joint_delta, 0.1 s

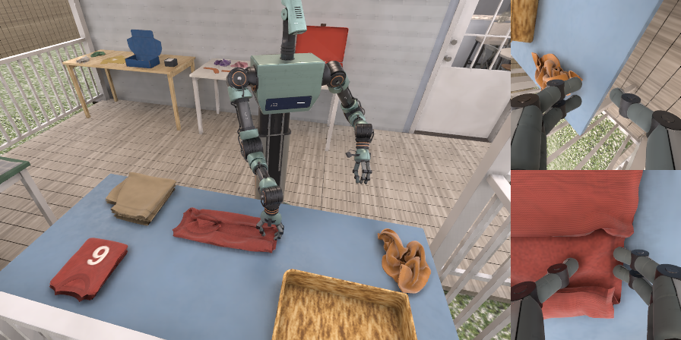R joints 24 -7 66 -6 -90 -64, 542 -181 802, -1 0 -100, 39 92 0, 40, tips 0 -29 146, 12 28 147, -12 28 147. L joints -20 38 131 31 -66 22, 440 280 961, 58 -18 -80, -81 0 -59, 32, tips 0 25 145, 12 -24 147, -12 -24 147. Torso joints 797. Base. Camera 1324 -424 1761, -79 17 -59, 21 98 1

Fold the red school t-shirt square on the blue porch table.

R502501486501514501501t500500500i500500500m500500500 L501499500500500499501t500500501i500500500m500500500 B500500500
